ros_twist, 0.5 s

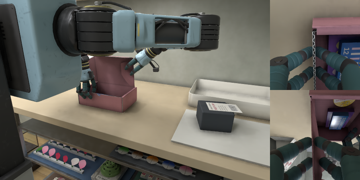R 519 -87 1017, 4 74 -67, -100 -1 -7, 0, tips 19 -11 129, 19 6 130, -19 14 128, -19 -9 128. L 370 64 905, 3 -10 -99, 100 1 3, 0, tips 19 5 130, 19 -7 131, -19 -7 130, -19 6 130. Base. Camera -280 -494 1223, 85 40 -33, 43 -90 1

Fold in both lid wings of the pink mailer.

right_twist: {linear: {x: -0.002, y: -0.002, z: 0.000}, angular: {x: 0.00, y: 0.00, z: 0.00}}
right_gripper: {position: 0.000}
right_thumb: {thumb_x: 0.000, thumb_y: 0.002, thumb_z: -0.002}
right_index: {index_x: 0.000, index_y: -0.007, index_z: -0.006}
right_middle: {middle_x: 0.000, middle_y: -0.014, middle_z: -0.007}
right_ring: {ring_x: 0.000, ring_y: 0.002, ring_z: 0.000}
left_twist: {linear: {x: 0.000, y: 0.000, z: 0.000}, angular: {x: 0.00, y: 0.00, z: 0.00}}
left_gripper: {position: 0.000}
left_thumb: {thumb_x: 0.000, thumb_y: 0.000, thumb_z: 0.000}
left_index: {index_x: 0.000, index_y: 0.000, index_z: 0.000}
left_middle: {middle_x: 0.000, middle_y: 0.000, middle_z: 0.000}
left_ring: {ring_x: 0.000, ring_y: 0.000, ring_z: 0.000}
cmd_vel: {linear: {x: 0.000, y: 0.000}, angular: {z: 0.000}}
